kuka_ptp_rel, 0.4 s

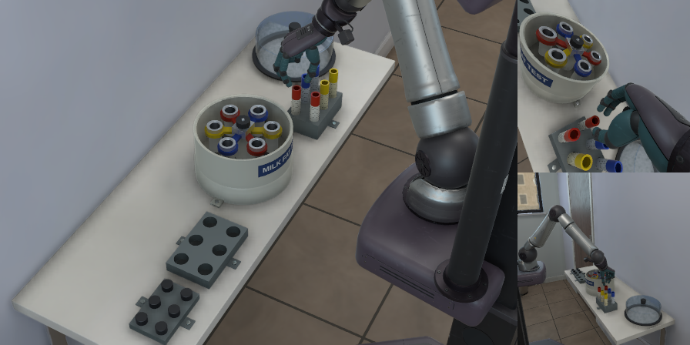R joints 30 43 -10 90 -124 -56 64, 527 -212 144, -1 0 -100, 73 68 0, 28, tips 15 25 124, 24 68 125, 6 68 125, -10 40 66, -22 39 60. Torso joints 716. Base. Camera -320 1060 1365, 43 -56 -71, -80 -60 0

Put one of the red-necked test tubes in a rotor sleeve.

PTP_REL {A1 -0.17, A2 -0.10, A3 0.03, A4 0.16, A5 0.06, A6 0.15, A7 0.06}
GRIP(28.3)
